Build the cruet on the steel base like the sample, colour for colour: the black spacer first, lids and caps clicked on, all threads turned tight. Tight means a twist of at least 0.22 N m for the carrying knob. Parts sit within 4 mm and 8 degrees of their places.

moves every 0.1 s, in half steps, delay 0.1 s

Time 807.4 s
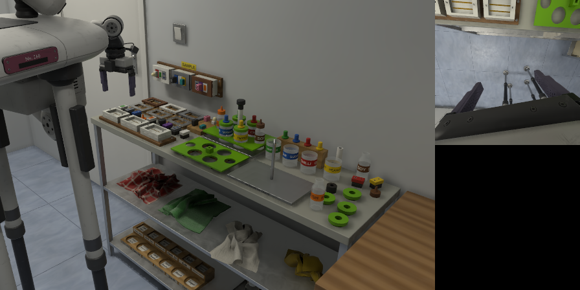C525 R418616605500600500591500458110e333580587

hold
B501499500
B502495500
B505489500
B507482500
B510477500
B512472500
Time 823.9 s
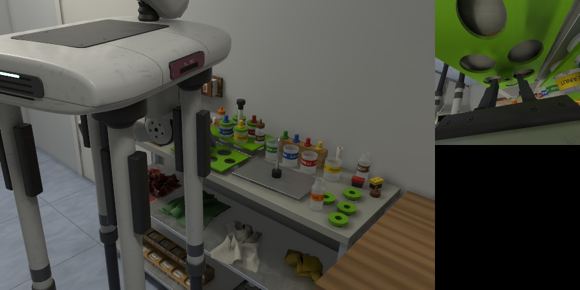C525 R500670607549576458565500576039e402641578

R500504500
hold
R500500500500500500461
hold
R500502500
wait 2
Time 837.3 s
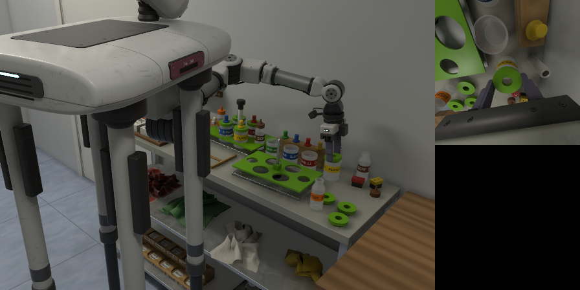C525 R609658571510599493558500582055e517592604

R498504501512500516500
R500504500507500510500
R500504500504500505500
hold
hold
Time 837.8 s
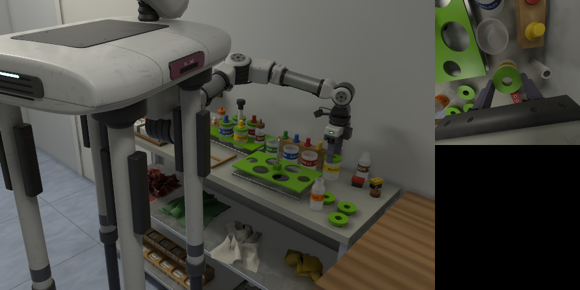C525 R609659572500600500558500582055e524590599

hold
R500508500
R500516500
R500522500
R500528500
R500530500
R500532500
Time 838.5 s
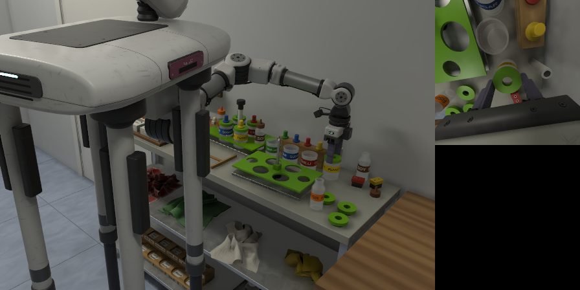C525 R609660572500600500558500582055e524590599

hold
hold
R500512500
R498490501
R490458503500502500500
R480422503500504500500
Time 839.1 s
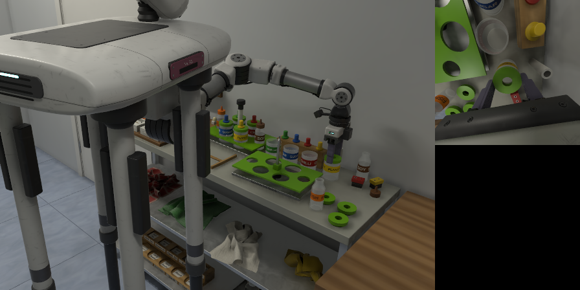C525 R609659572500600500558500582055e524590599

R466400506500508500500e466460508
R458402507500510500500e458472517
R434432515500516500500
R409466519498522501500e420502544
R393490521498526501500e409524552
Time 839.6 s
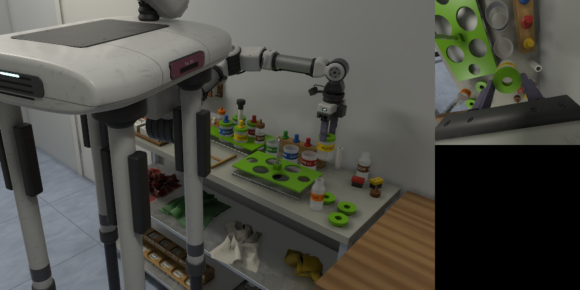C525 R599639573500600500564499577055e514582603

R390500521498526501500e404528549
R392508520500526500500
R393518519500526500500
R405528517498524501500
R421536515500520503500
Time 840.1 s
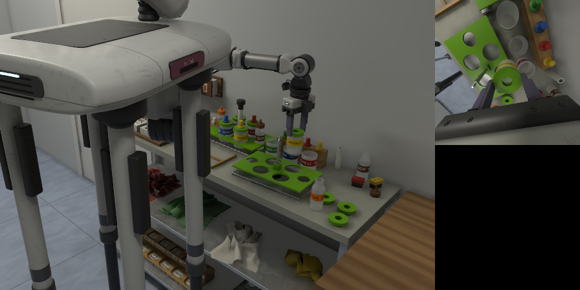C525 R573639578501600500579499561055e490587613

R441532512500514503500
R458524507500510500500
R477514503
hold
hold
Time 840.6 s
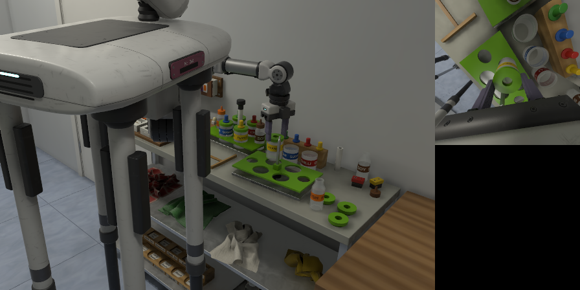C525 R558646581500600500586500551055e476591616

hold
hold
R501510502500496500500
R501522502500490500500
R502528499500482500500
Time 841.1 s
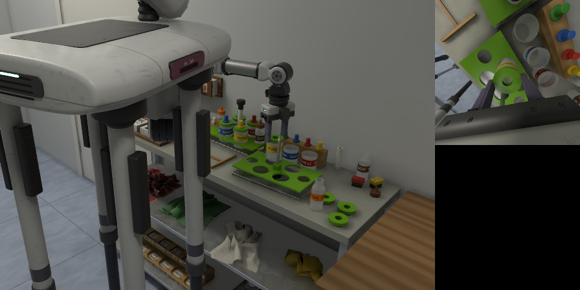C525 R559647581500600500585500553055e476591616

R500526500500472500500
R500520500500464500500
R500516500500460500500
R500516500500462500500
R500518500500466500500
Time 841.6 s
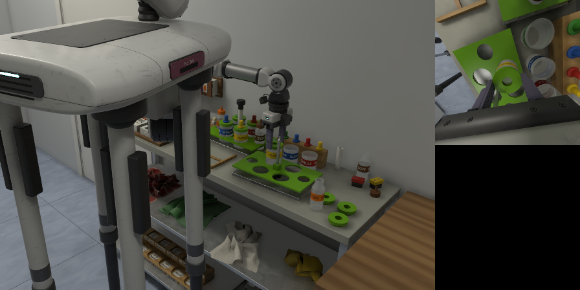C525 R559653581500600500567500574055e477592617

R498520501500478500500
R500516500
R499512498
R500508500
R500504500
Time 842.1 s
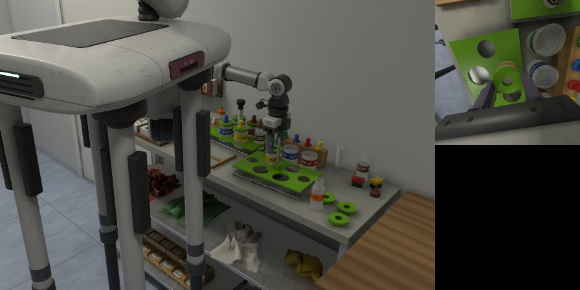C525 R559657581500600500557500582055e477593617

hold
hold
R500504500500500500510
hold
hold
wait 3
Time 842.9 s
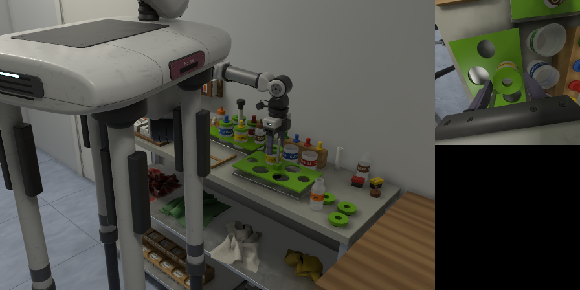C525 R559658581500600500557500582065e477593617

R500486500
R502466499
R505440494500498500500
R512420486500494500500
R517402479500492500506
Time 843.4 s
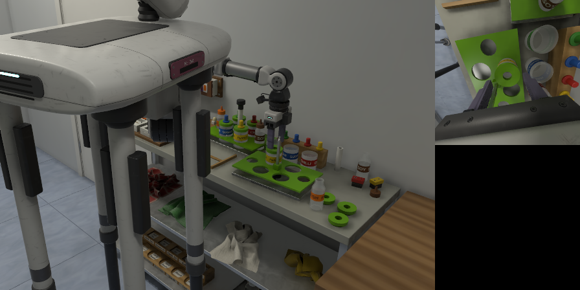C525 R559649580500600500557500582065e477590616

R522392476500492500500
R534414462500488500500e549474485
R549460440500482500500e581502488
R564508423498476501500
R571534415500472503500
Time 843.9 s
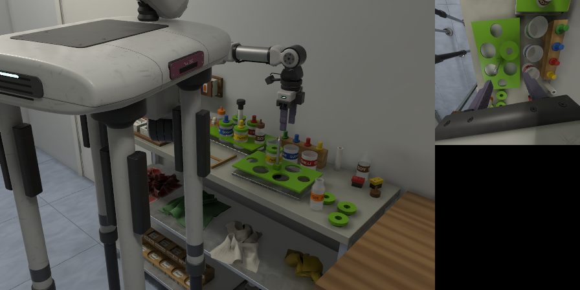C525 R568631570500600500547500588069e487582612

R570544414500472500500
R570548414502472499500e603518467
R571548415502472499500e606542467
R571550415500472500500
R568552415499472498500
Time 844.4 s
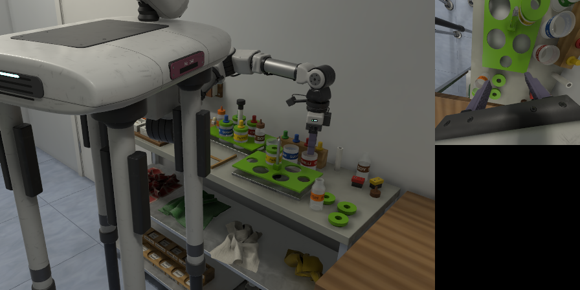C525 R586642549499600501524500597071e513585604

R568556418499474498500
R563564421499476498500
R559576429500478500500
R553578437502478499500
R547574444502480499500
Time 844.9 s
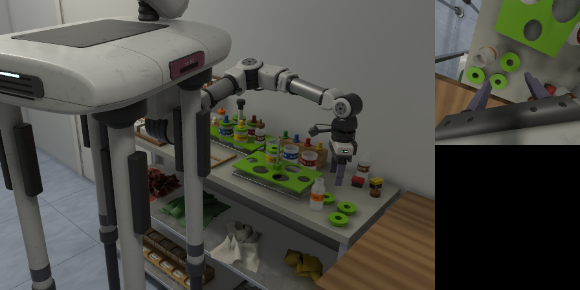C525 R602658529499600500502500600071e535592591

R539562452499484498500
R530548464499488498500
R519528478
R510512490
R503502498
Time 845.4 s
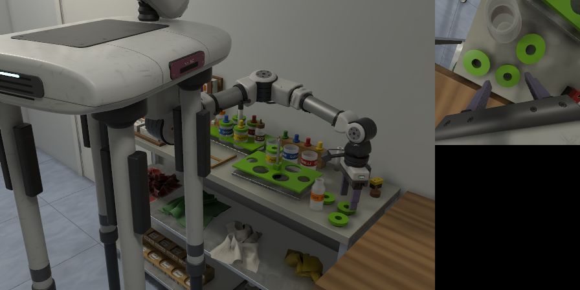C525 R610670520499600500492500600071e545599581

R500500500
hold
R500502500
R500512503
R500524503
R500530503
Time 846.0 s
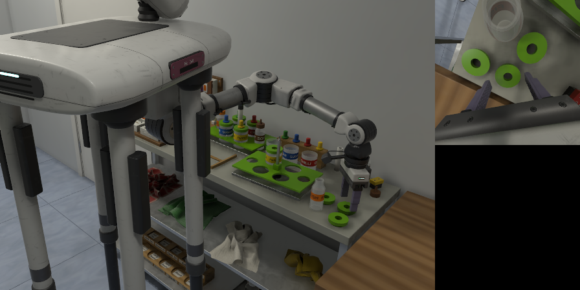C525 R610672520500600500492500600071e546600581

R498528501
R500518500
hold
hold
R500498500500498500460
R500500500500498500460
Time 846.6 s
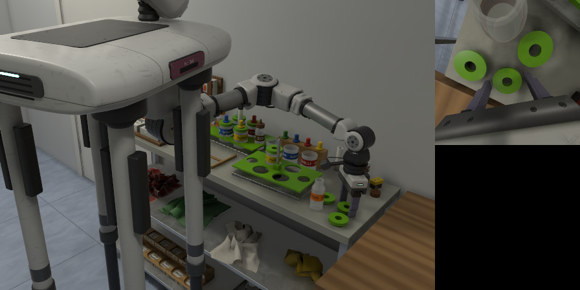C525 R610676520500600500492500600071e546603581

R500500500500500500460
hold
R500500500500500500460
R500500500500500500490
R500500500500500500490
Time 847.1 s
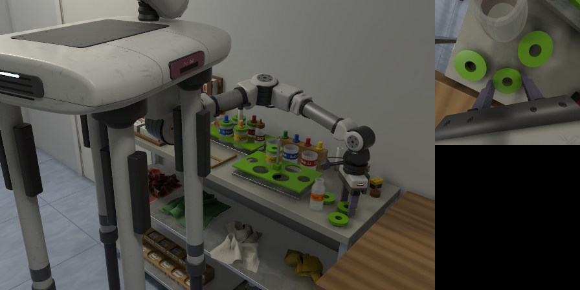C525 R610676520500600500491500600055e546603581

R500500500500500500490
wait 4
R498482507
R495464516
R488452540
R480452563
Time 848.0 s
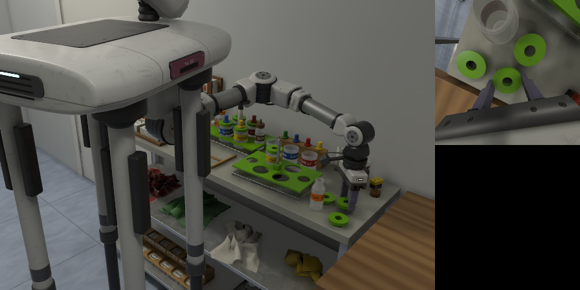C525 R609672522500600500491500600055e545601582

R476456587
R471460597
R468466603
R468468603
R469470604
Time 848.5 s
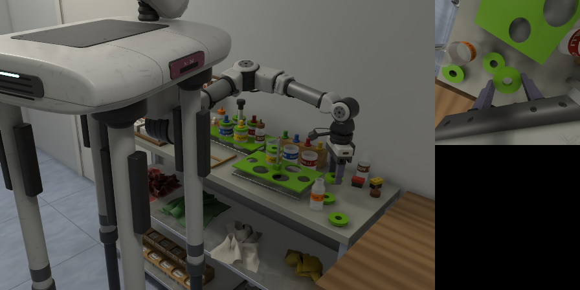C525 R602662544500600500491500600055e531595595

R469470604
R468470603
R469472602
R473474593
R475480582
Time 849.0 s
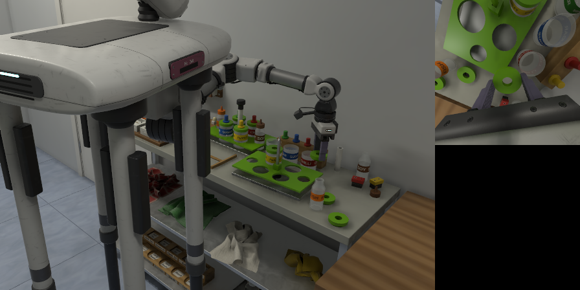C525 R594654570500600500491500600055e514591606

R480486563
R485490547
R494494525
hold
hold
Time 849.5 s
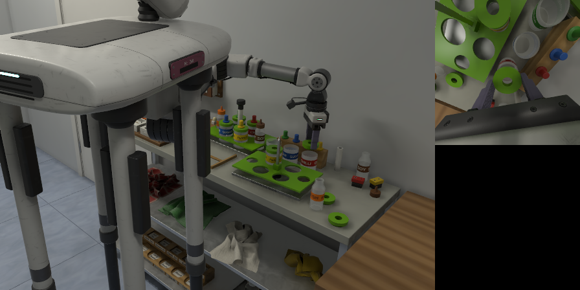C525 R590651582500600500491500600055e505590610

hold
R503510500500500487500
R504520502501500474500
R501524502503500468500e448526525
R500522500503500470500e449522522
R500518497500500480500e465516514
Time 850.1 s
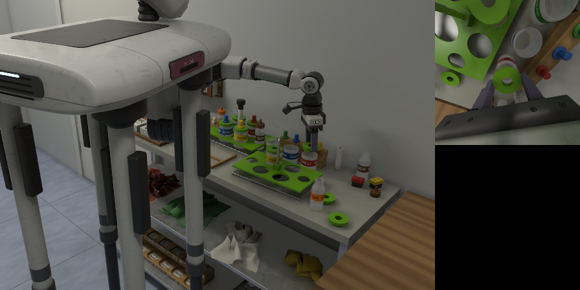C525 R591654583513599501491500600055e499592613

R499514498e485508507
R496508498500500500500e497506502
R493506500501500504500
R493504500500500513500
R496506501499500521500
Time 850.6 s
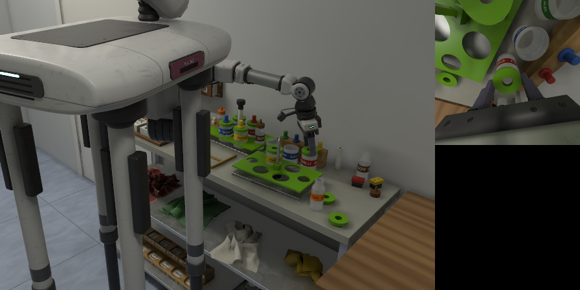C525 R590658582521598502491500600055e495595614

R499508498498500524500
R499508498498500524500
R500504500499500518500
R500502500500500513500
R498502501500500507500
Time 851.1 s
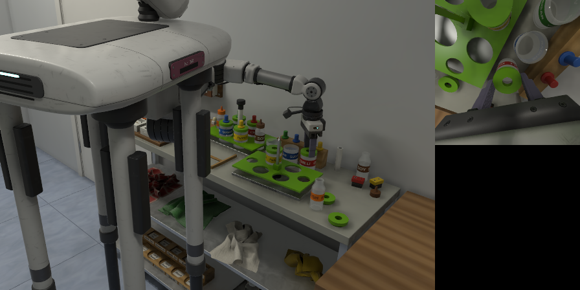C525 R590659582503600500491500600055e504594612

hold
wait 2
R500506500
R500514500
R500520500
R500526500
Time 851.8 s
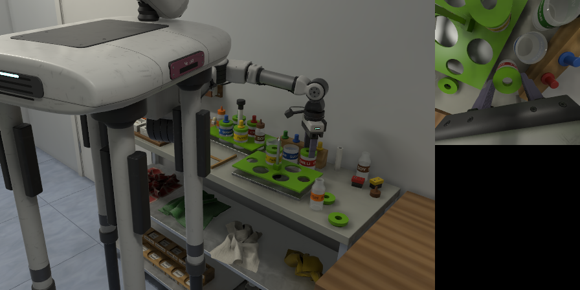C525 R589660582500600500491500600055e505594611

R500528500
R500530500
hold
hold
R500510500
R498486501
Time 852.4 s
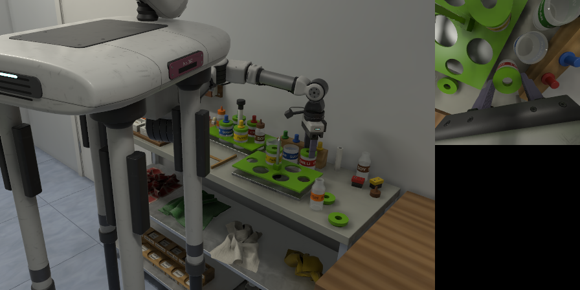C525 R590660582500600501491499600055e505595611

R490452497498502501500
R481416492500506500500
R467398487500510500500
R458396484500512500500
R448398482500514500500
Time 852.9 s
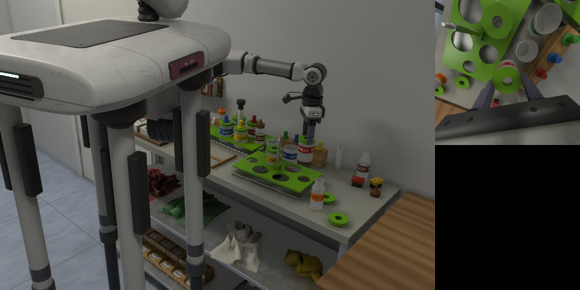C525 R585644580500600500496500600055e502588610

R446400479500516500500
R443400478498516501500
R443402478498516501500
R437406477498516501500
R431418472500518500500
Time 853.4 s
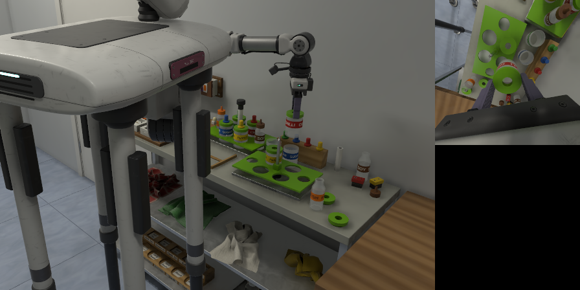C525 R571619575500600500509500600055e490576609

R416450469500524500500
R408490465500526500500
R425546472498520501500e451536522
R454588480498512501500
R473612488498508501500
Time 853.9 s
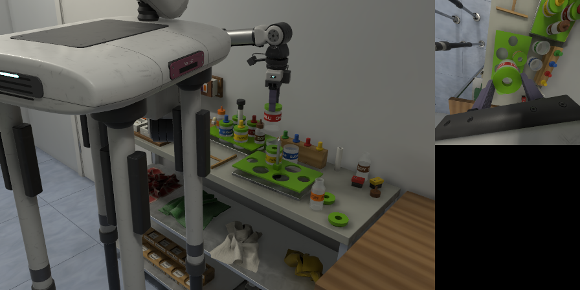C525 R552616567501600500527500596055e476575610

R478612491500508500500
R480602490500506500500
R483590491500504500500
R488570494500504500500
R490550497
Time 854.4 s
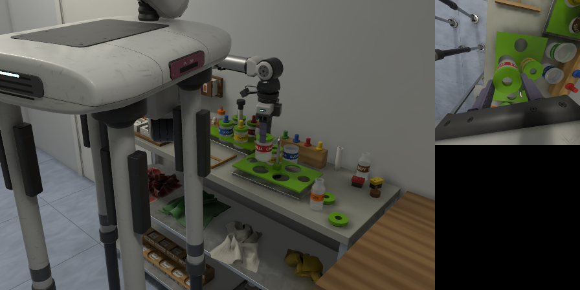C525 R547642565500600500532500595055e473586615

R494526499
hold
hold
hold
R502510499500496500500
R502520499500490500500
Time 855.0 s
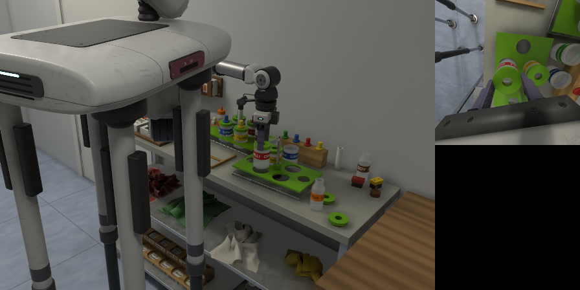C525 R546646565500600500533500595055e472589616

R502526499500480500500
R501524502500472500500
R501520502500466500500
R500516500500462500500
R500518500500460500500
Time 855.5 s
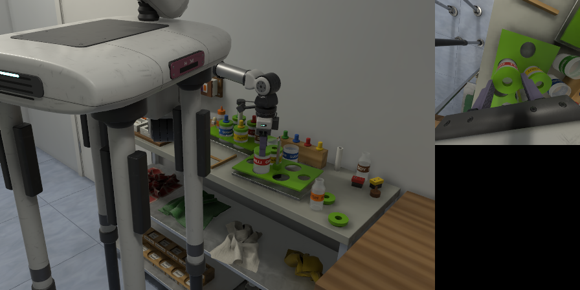C525 R547652565500600500512500599055e473590616

R500526500498464501500
R501532502500476503500
R501528502
R500510500
R499504498
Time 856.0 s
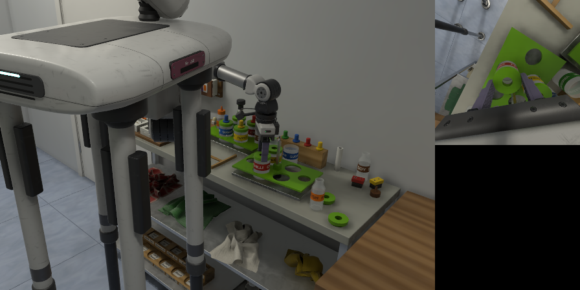C525 R547657565499600500491500600055e474589616

hold
R500502500
hold
hold
R500502500499500498510
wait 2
R500502500500500500500
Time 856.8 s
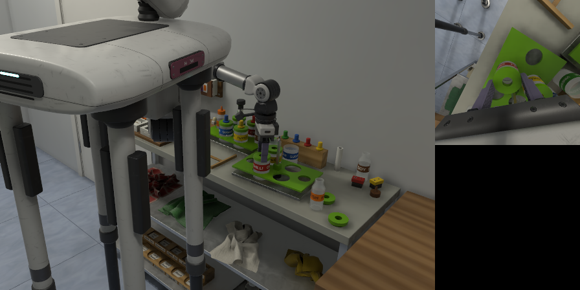C525 R547657565500600500491500600055e473589616

hold
hold
R502490499
R503472498
R512452493501500502500
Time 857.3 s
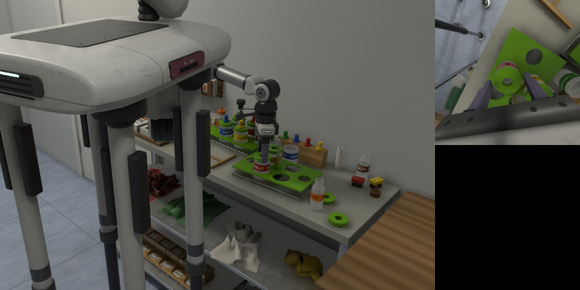C525 R547656565500600500491500600065e473589616

R526436485501498504500e536474490
R541426474499496506506
R550418470498494507500e570482486
R558428463499494508500e591494483
R569452455499494511500e606494477
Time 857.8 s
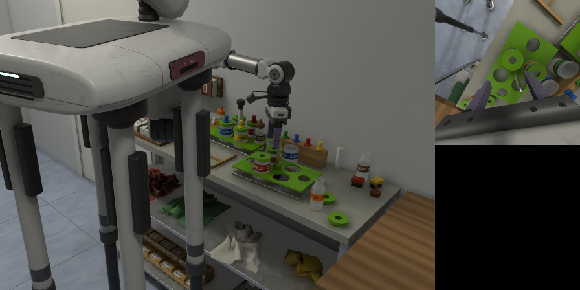C525 R555639560496600499488500599071e483583613

R578486450498492514500e613492466
R581518448500492513500
R581542448499492511500
R581552448499492511500
R579554449497492510500
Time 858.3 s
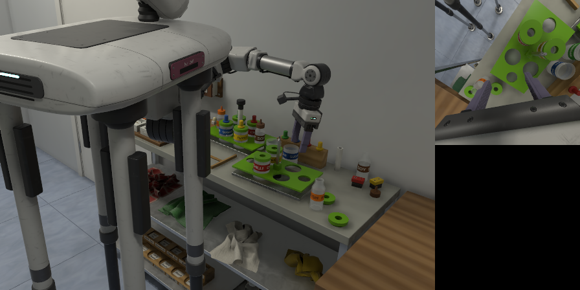C525 R575640548485599497482500598071e510583605

R577558449497492510500
R570566454497492510500
R559580462499494508500
R545586470499496506500e553540464
R533582480500498503500e539534472
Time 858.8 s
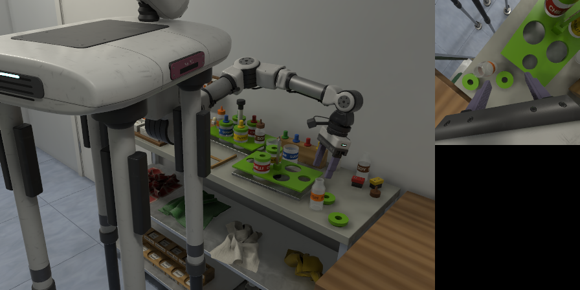C525 R592656536477597494476500597071e532592593

R523570485498498501500
R516554491498498501500
R508534494
R504514499
R502504499
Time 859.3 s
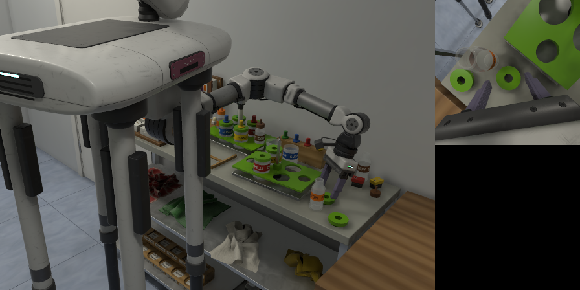C525 R597670533475597493474500597071e539599588

hold
hold
R500512503
R500526503
R500532503
R500526500
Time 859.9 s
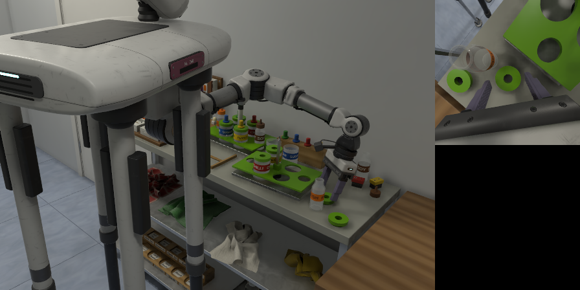C525 R597672534475597493474500597071e539601589

R500516500
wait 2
R500500500500500500460
R500500500500500500460
R500500500500500500460
hold
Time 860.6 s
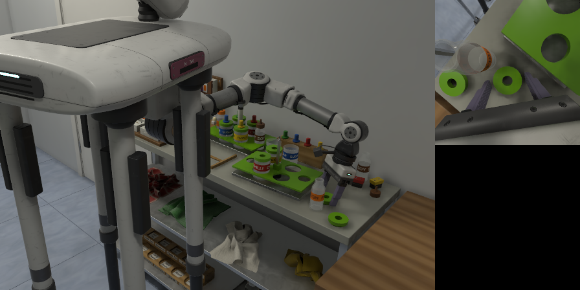C525 R597676534475597493474500597071e540603588

R500500500500500500460
R500500500500500500490
R500500500500500500490
R500500500500500500490
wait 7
R498482504
R494462512
R487444530500502500500
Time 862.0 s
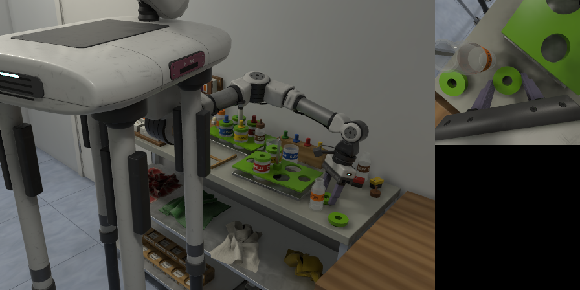C525 R597675534475597493474500597057e540602589

R480440546500504500500
R470438566500504500500
R462444579500504500500
R458452590500506500500
R455460592500506500500
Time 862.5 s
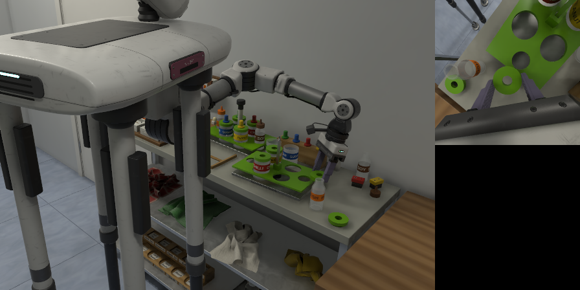C525 R591661546476597494477500597057e529594596

R455466595500506503500
R455466595500506503500
R455468595500508500500
R455472595500508500500
R454480598500506500500
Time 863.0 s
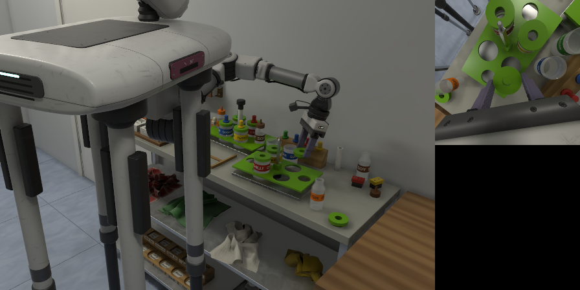C525 R579652570475597495483500598057e511589607

R454488598501506502500
R453498599501506502500
R453502596500506500500
R458508590500506500500
R464510578500506500500
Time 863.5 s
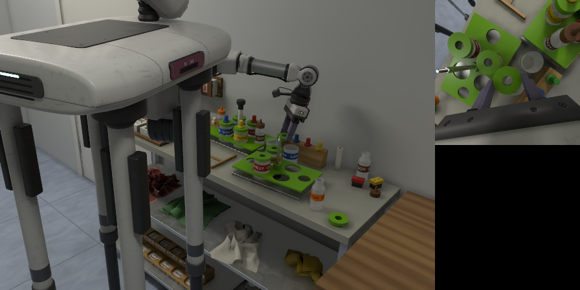C525 R567649594474597496488501599057e495588613

R472510559
R480506540
R489502521502502499500
hold
hold
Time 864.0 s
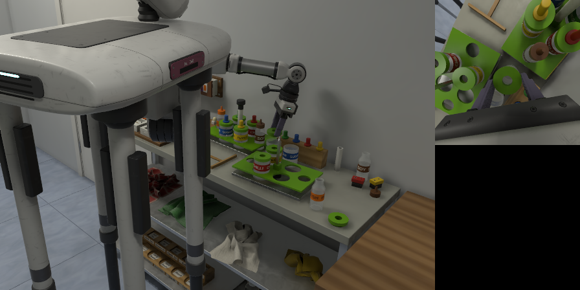C525 R561651608475597497491500600057e487589615

R502500499
hold
R503506500501500494500
R504516502502500483500
R503524500502500473500
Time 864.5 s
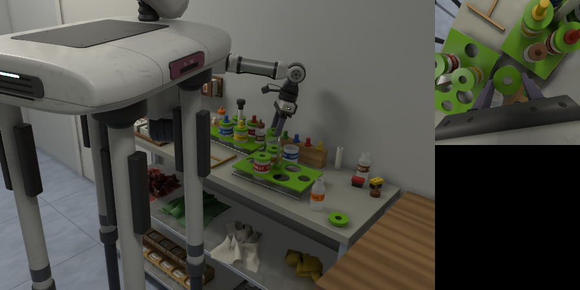C525 R561651608476597498491500600057e486589615

R502526499501500469500
R499520498501500474500
R500516500
R497510500
R494506499
